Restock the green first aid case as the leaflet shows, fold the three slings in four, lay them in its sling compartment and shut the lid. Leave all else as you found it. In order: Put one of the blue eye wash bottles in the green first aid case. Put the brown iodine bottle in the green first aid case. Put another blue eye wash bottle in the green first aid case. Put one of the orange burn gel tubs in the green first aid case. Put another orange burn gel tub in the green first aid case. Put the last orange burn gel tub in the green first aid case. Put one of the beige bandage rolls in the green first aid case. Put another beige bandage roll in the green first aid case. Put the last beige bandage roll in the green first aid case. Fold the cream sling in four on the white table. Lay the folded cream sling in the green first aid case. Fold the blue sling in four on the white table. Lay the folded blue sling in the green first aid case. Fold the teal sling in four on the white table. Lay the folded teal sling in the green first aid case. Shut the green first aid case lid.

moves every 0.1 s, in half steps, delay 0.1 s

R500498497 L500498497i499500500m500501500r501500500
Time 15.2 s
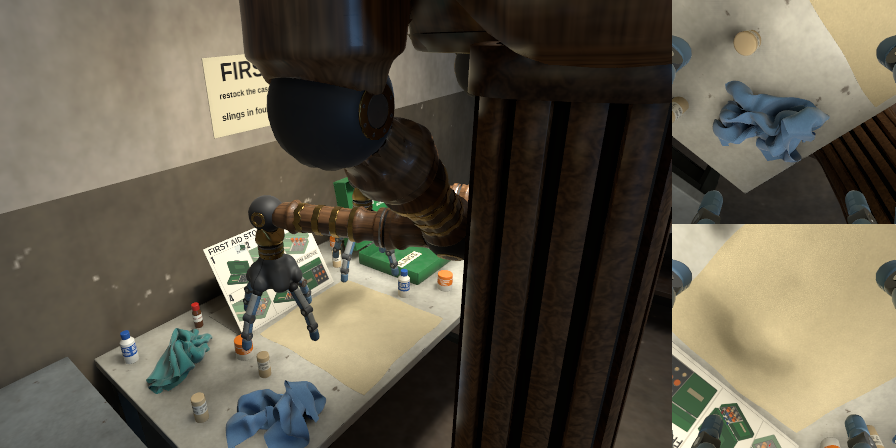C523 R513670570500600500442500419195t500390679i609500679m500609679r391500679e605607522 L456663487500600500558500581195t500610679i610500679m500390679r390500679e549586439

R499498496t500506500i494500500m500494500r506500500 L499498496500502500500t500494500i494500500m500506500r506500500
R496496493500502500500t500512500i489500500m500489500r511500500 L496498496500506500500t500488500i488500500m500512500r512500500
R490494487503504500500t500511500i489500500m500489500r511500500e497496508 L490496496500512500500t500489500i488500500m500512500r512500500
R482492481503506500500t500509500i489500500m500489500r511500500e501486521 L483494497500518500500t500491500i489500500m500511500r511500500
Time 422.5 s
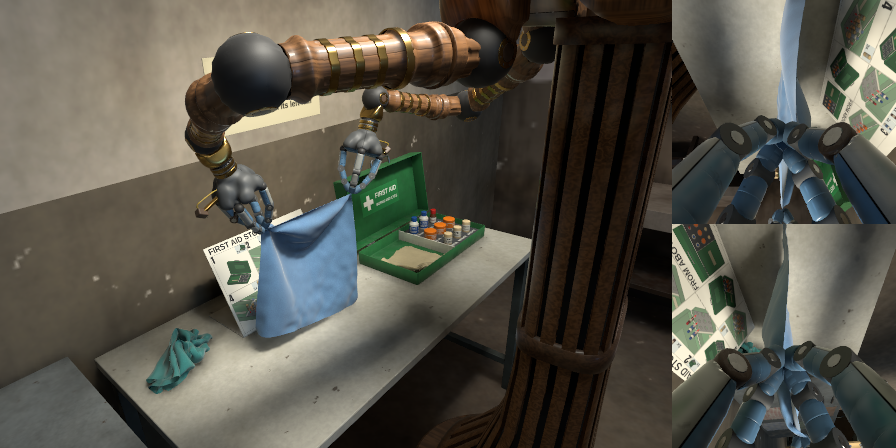C523 R507616591471591469497467406000t500490681i510501679m500510680r490499678e615570667 L444616523528591531405530500000t500509680i511502681m501490679r490499678e472513415

R520534483e507516490 L520536486500500503500e501518499
R526532480503500500500 L523532483499500504500
R526528480 L526528480
R526526480501500499500 L526526480499500501500
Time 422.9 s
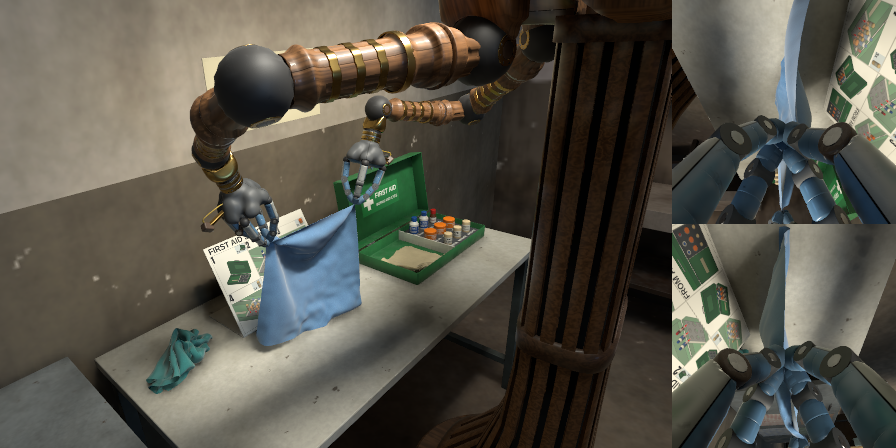C523 R510624588472591470498468405000t500490681i510501679m500510680r490499678e617573665 L447624521527591531404529500000t500509680i511502681m501490679r490499678e473517414

R527526479503500497500 L526524478497500503500
R526526478 L527524476e506500492
R527526476501500499500 L526524478e507506490
R528524478501500499500 L528524478499500501500e507506490
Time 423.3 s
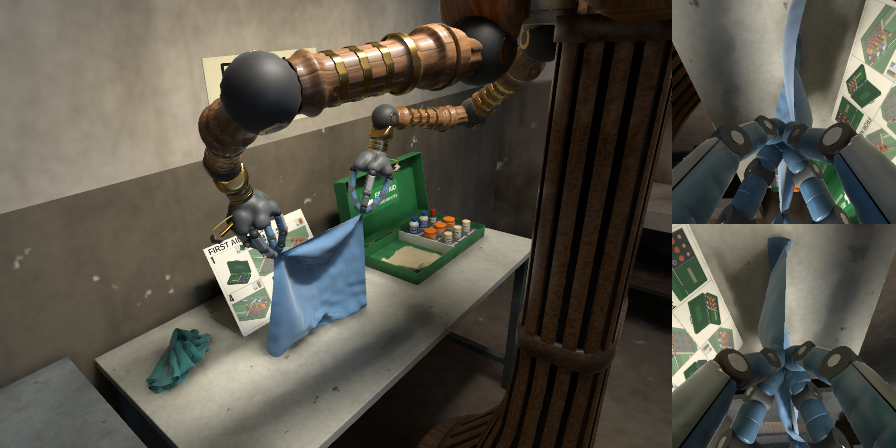C523 R515630583473592471498470405000t500490681i510501679m500510680r490499678e619576663 L453630516526592530404527500000t500509680i511502681m501490679r490499678e475518411

R528524478 L528522478497500503500e509508489
R528524478503500497500 L527522476e509508489
R527524479 L527524476499500501500
R526524478 L527524476497500503500
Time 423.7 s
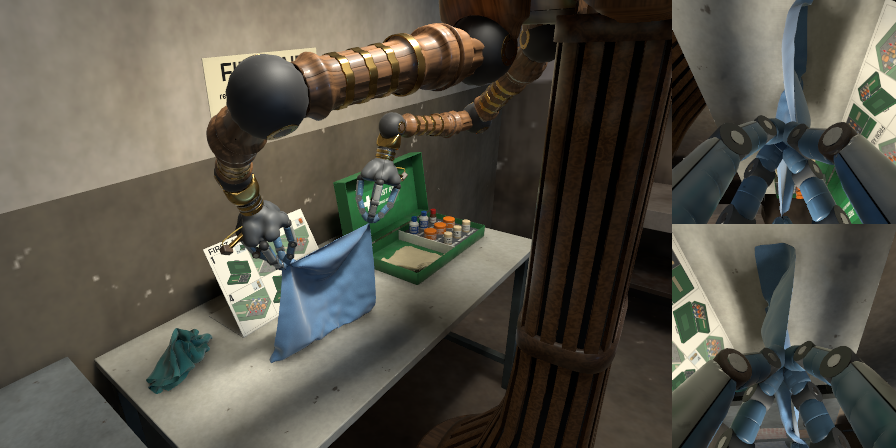C523 R520636578474593473497471404000t500490681i510501679m500510680r490499678e621580661 L458636511525593528404526499000t500509680i511502681m501490679r490499678e478519407

R528524478501498499500 L528524478
R528524478503498497500 L528524478499500501500
R528524478 L527524479499500501500
R527524476501500499500 L527524479497500503500e504504496
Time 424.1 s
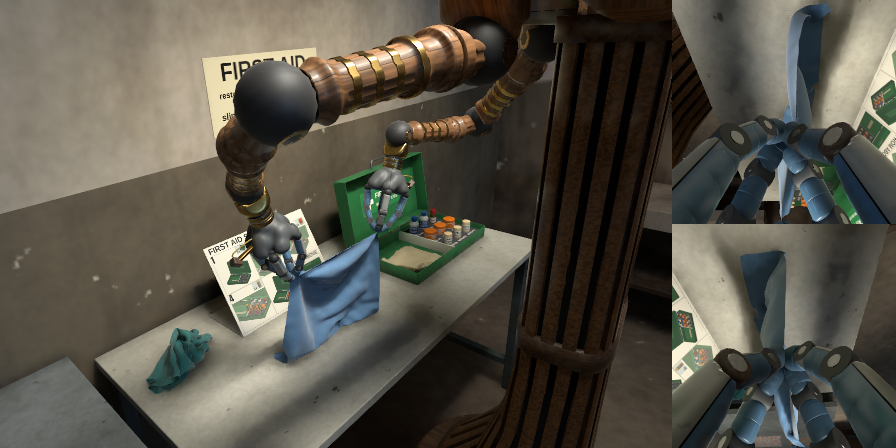C523 R525641573475593473498472404000t500490681i510501679m500510680r490499678e623583659 L463641506524593527403525499000t500509680i511502681m500490679r490499678e481522404

R527526479501500499500 L527524476e504502496
R528526478501500499500 L527522476497500503500
R528524478503500497500 L528524478
R527522479 L528524478
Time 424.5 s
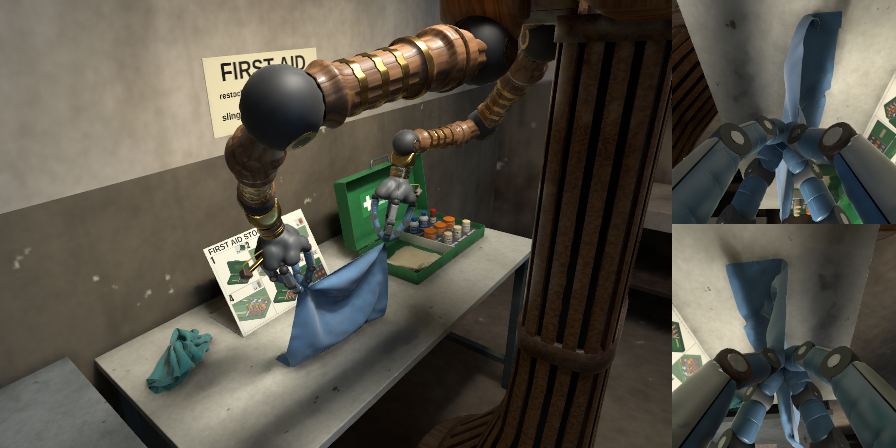C523 R531648567476594475497473404000t500490681i510501679m500510680r490499678e625586656 L469648500523594526403524498000t500509680i511502681m500490679r490499678e483522401

R527524476501500499500 L527524476499500501500
R527524476501500499500 L527524476497500503500
R528524478501500499500 L526524478497500503500
R527526479501500499500 L527524476
